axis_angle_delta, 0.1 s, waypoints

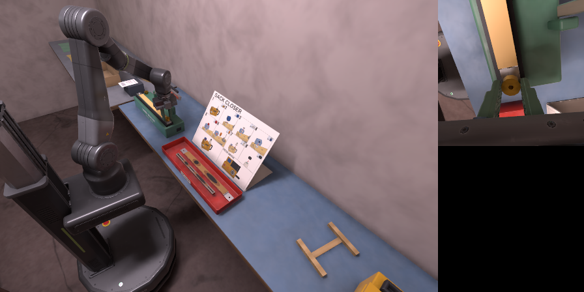R 418 201 119, 0 0 -100, 100 3 0, 26. Base. Camera 143 -732 787, 41 61 -68, 85 -52 4

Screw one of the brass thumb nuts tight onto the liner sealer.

position: 0.0 0.1 0.0; rotation: 0.00 0.00 -1.00 27.7; gripper: 0.0
base: 0.0 0.0 0.0
